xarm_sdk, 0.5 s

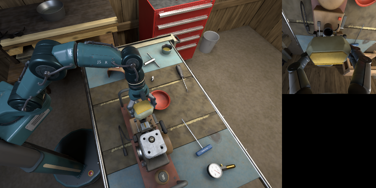R 294 -525 255, -20 -28 -94, 81 -59 0, 78, tips 0 -46 122, 10 46 123, -10 46 123. Camera 63 -629 797, 46 22 -86, 43 -90 0
arm.set_servo_cartesian([293.5, -525.2, 255.3, 179.8, 20.0, 53.7])
arm.set_gripper_position(624)
arm.move_thumb(0.0, -46.4, 122.5)
arm.move_index(9.7, 45.8, 123.4)
arm.move_middle(-9.7, 45.7, 123.4)

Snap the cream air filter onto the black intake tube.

arm.set_servo_cartesian([291.8, -525.8, 214.7, 179.8, 20.1, 53.8])
arm.set_gripper_position(504)
arm.move_thumb(0.0, -10.4, 117.0)
arm.move_index(9.7, 15.5, 120.4)
arm.move_middle(-9.7, 15.5, 120.4)
